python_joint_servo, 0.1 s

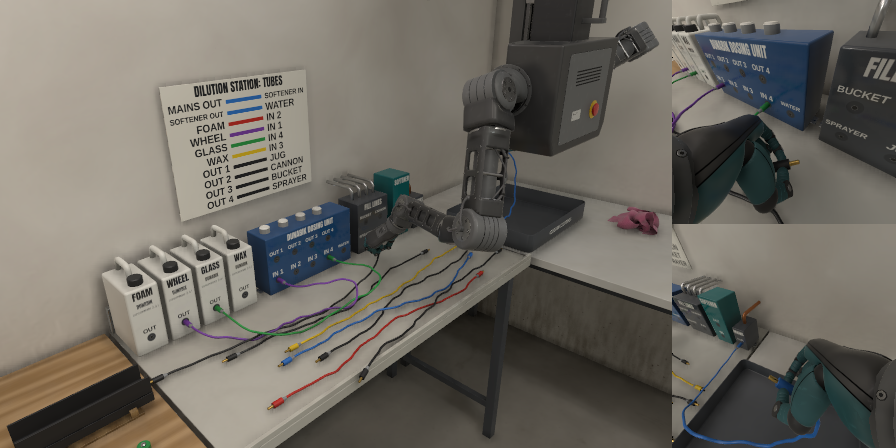R joints 38 111 -74 126 117 -25 -2, 323 -394 275, -22 41 -89, 97 10 -20, 1, tips 20 36 105, 18 59 108, 6 46 63, -10 44 56. L joints -20 24 -18 111 -13 -59 97, 407 237 54, 26 -37 -89, -59 -79 16, 1, tips 16 -35 106, 19 -56 109, 7 -45 63, -10 -43 55. Torso joints 546. Base. Camera -599 1339 789, 68 -62 -39, -68 -73 -3
right.servo_j([0.663, 1.941, -1.286, 2.198, 2.043, -0.437, -0.041])
right.gripper.move(0.001)
right.move_thumb(0.020, 0.036, 0.105)
right.move_index(0.018, 0.059, 0.108)
right.move_middle(0.006, 0.046, 0.063)
right.move_ring(-0.010, 0.044, 0.056)
left.servo_j([-0.347, 0.410, -0.316, 1.931, -0.221, -1.023, 1.700])
left.gripper.move(0.001)
left.move_thumb(0.016, -0.035, 0.106)
left.move_index(0.019, -0.056, 0.109)
left.move_middle(0.007, -0.045, 0.063)
left.move_ring(-0.010, -0.043, 0.055)
torso.move(0.546)
base.move(0.000, 0.000, 0.000)

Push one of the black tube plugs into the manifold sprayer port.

right.servo_j([0.663, 1.942, -1.285, 2.198, 2.042, -0.438, -0.040])
right.gripper.move(0.000)
right.move_thumb(0.020, 0.044, 0.101)
right.move_index(0.020, 0.050, 0.103)
right.move_ring(-0.011, 0.043, 0.055)
left.servo_j([-0.303, 0.302, -0.313, 1.901, -0.279, -1.141, 1.789])
left.gripper.move(0.000)
left.move_thumb(0.020, -0.049, 0.098)
left.move_index(0.022, -0.039, 0.097)
left.move_middle(0.007, -0.046, 0.063)
left.move_ring(-0.010, -0.044, 0.055)
